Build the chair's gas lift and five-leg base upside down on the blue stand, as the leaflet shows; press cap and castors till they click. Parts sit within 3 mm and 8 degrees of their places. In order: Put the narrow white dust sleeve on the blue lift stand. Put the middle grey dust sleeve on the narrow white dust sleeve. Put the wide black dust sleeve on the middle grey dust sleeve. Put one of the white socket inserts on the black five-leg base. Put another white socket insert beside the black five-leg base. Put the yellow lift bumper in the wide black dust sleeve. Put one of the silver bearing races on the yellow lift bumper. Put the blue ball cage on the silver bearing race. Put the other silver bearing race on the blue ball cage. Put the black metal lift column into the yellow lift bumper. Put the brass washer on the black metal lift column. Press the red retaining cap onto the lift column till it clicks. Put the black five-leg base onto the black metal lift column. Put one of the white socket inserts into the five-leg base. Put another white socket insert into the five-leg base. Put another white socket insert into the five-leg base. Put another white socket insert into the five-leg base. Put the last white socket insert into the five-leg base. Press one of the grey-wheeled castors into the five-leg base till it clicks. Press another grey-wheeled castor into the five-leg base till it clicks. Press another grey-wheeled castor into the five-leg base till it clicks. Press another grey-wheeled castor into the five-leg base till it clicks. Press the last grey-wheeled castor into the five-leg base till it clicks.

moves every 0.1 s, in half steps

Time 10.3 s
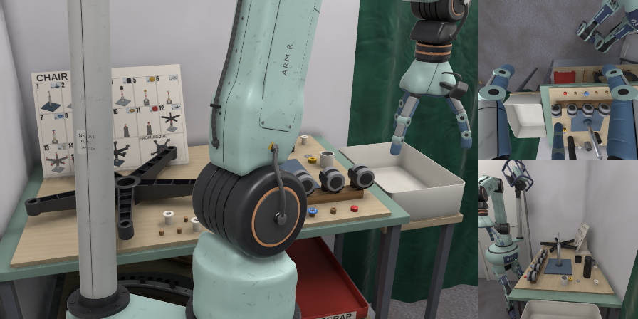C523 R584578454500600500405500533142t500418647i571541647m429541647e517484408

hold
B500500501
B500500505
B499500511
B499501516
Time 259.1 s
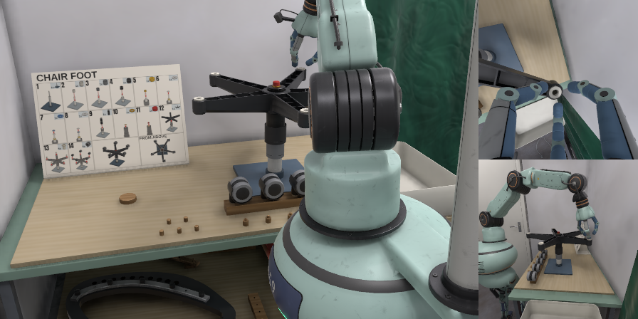C523 R542566588483594528556485582040t500472646i524514646m475514646e543496485

R481474446499508496500
R464484430499510494500
R454494418499514494500
R451500414497514493500
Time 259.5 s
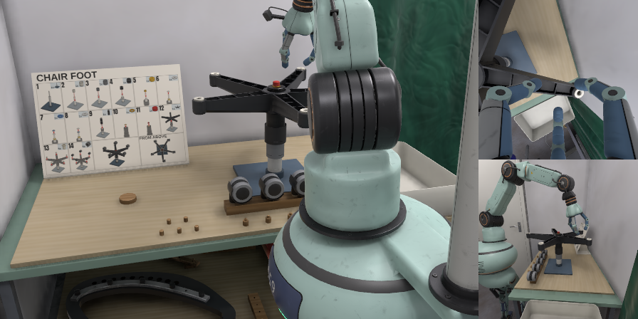C523 R534564572489595530562483576060t500462646i533519646m467519647e537480472

R449502412497516493500
R448502407497516491500
R450500406497516491500
R454500406499514492500
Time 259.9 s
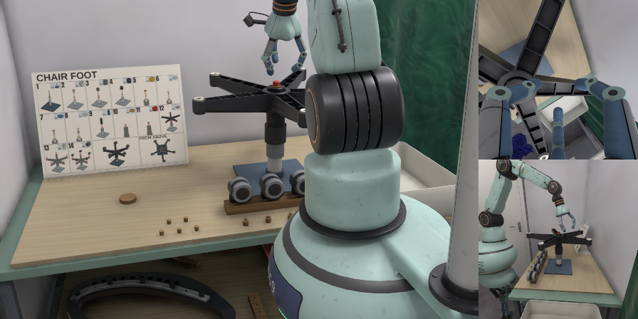C523 R523564551499595530570479569060t500462646i533519646m467519647e529469456

R456504405499514492500
R458508405499514494500
R460512407499514492500
R464518406499514492500
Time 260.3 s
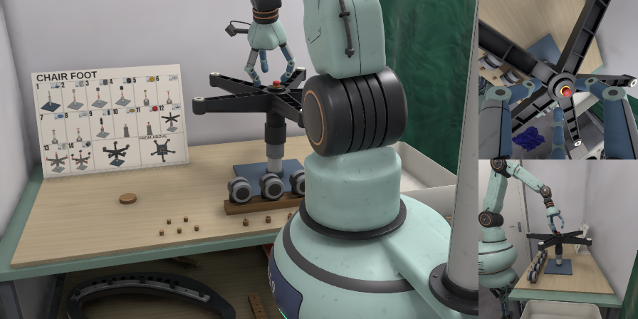C523 R515566530508595531575474561060t500462646i533519646m467519647e524462439

R466524406501514492500
R470534407501516492500
R474542410501516494500
R476554416503516494500
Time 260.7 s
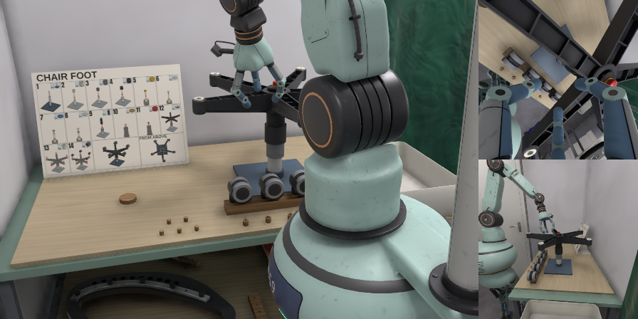C523 R509574510517593531580468552060t500462646i533519646m467519647e521459428

R481566425503516492500
R480578433501514492500
R477582445501512492500
R474588453501512492500
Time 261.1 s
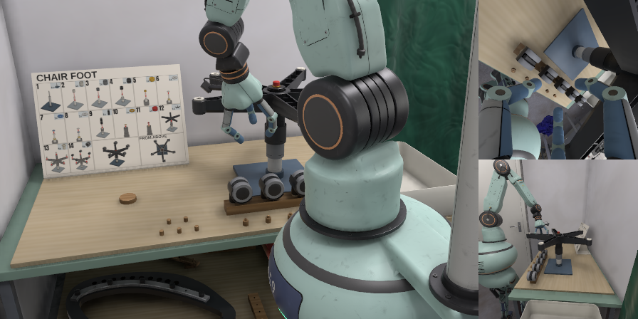C523 R504591496526591531582462543060t500462646i533519646m467519647e514461431

R471590458499512492500
R472584466499514492500
R472576477501514492500
R473556491501518496500
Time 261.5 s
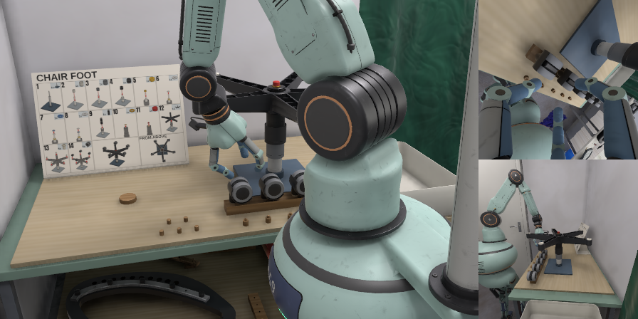C523 R499609489536589529583456534060t500462646i533519646m467519647e498472442

R477536506500520500500
R484518520500522502500
R489504526501522504500
R494506523501516504500
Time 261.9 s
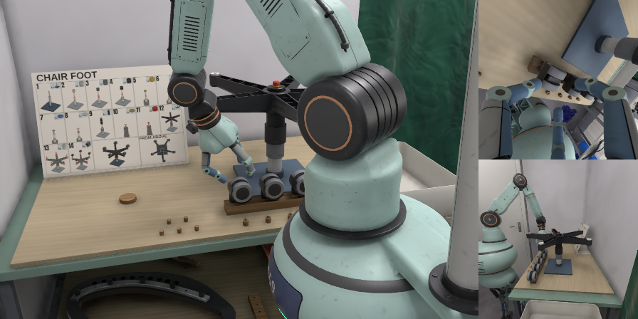C523 R495612493538589523588457520060t500462646i533519646m467519647e493477447

R498516514502508502500
R499514508500504502500
R499506504
hold
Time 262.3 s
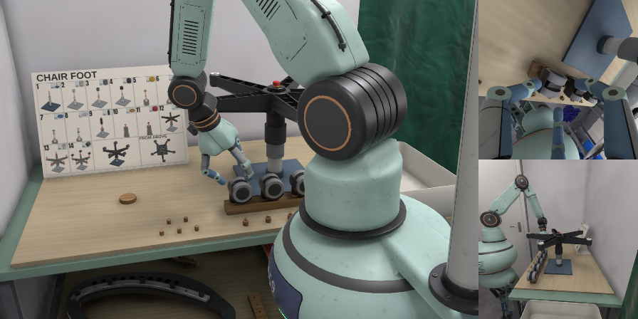C523 R495615494538590522589458517060t500462646i533519646m467519647e492479450

hold
R500510500
R500522500
R500530500
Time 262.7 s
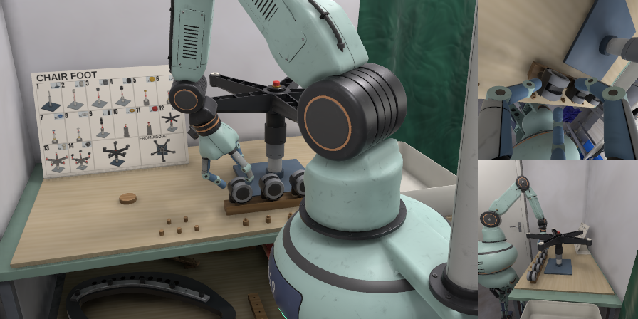C523 R495618494538590522589458517060t500462646i533519646m467519647e491481451

R500532500
R500528500
R500524498
R500518500
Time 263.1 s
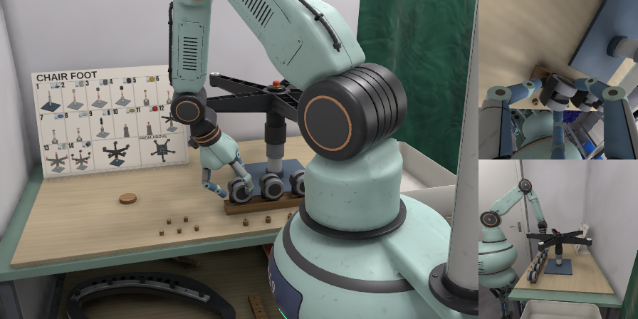C523 R495624494538590522589458518060t500462646i533519646m467519647e488485455

R500514500
hold
hold
hold
Rt500504500i496498500m504498500
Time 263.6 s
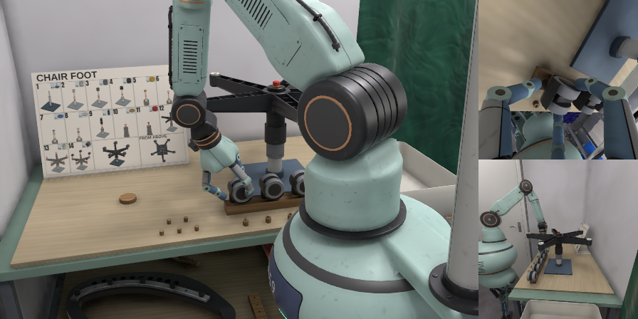C523 R495625494538590522589458518060t500462646i533519646m467519647e487487455

hold
Ri496498500m504498500
Rt500504500i496497500m504498500
Ri501500500m500501500
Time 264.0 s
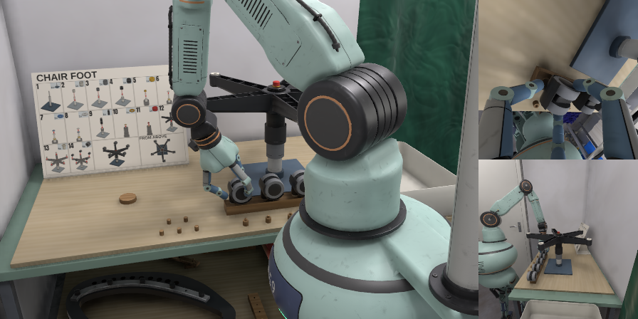C523 R495625494538590522589458518053t500466646i530518646m470517647e487487455

Rt500504501m499500500
Rt500504501
Rt500499500i499500500m501499500
Rt500507497i489494497m512494496
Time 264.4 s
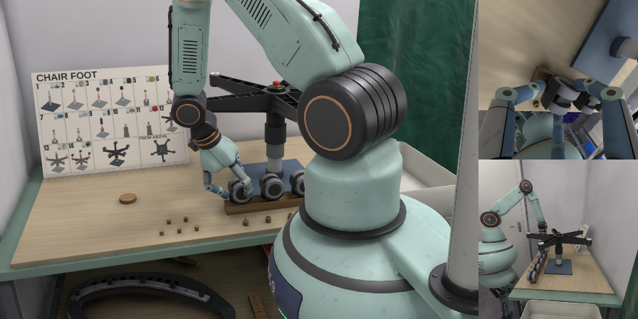C523 R495625494538590522589458518052t500468647i531518647m470517647e487487455

Rt500515494i479488492m522488491
Rt500522491i472484487m528484487
Rt500520492i473486488m526486488
R500500500i474487488
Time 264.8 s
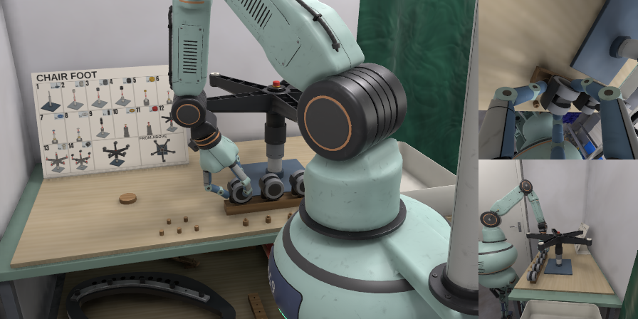C523 R495625494538590522589458518045t500471646i528515646m472515646e487487455

hold
Ri474488488
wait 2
R500478500
R498456498
R491440492502496498500
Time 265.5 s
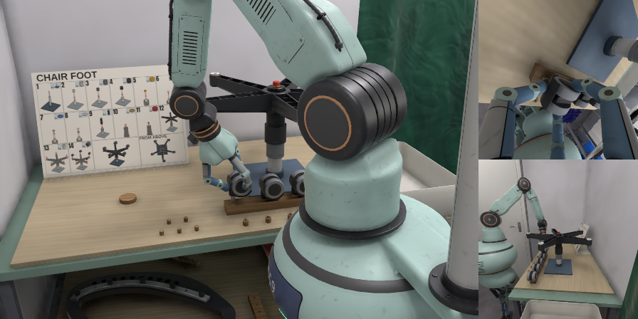C523 R495619494538590522589458518045t500471646i528515646m472515646e489483453

R482430487503494494500
R476418486503492492500
R477410490503492492500
R493408505503494494500
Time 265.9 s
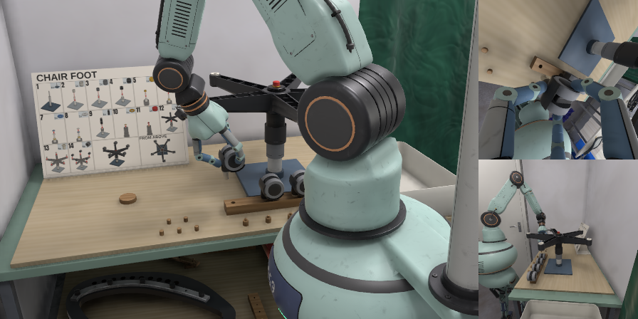C523 R490600492541587527586453522045t500471646i528515646m472515646e495473441

R510410524502496498500
R527414541
R535416551498500502500
R541420556498502502500
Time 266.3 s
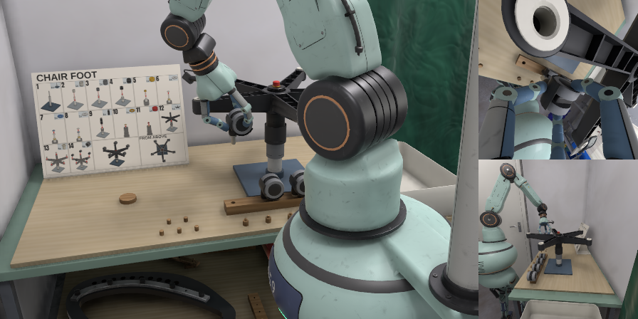C523 R496581501539588527586455523045t500471646i528515646m472515646e506465435

R545422557498502502500
R546424559498502502500
R546426561
R547430565498502500500
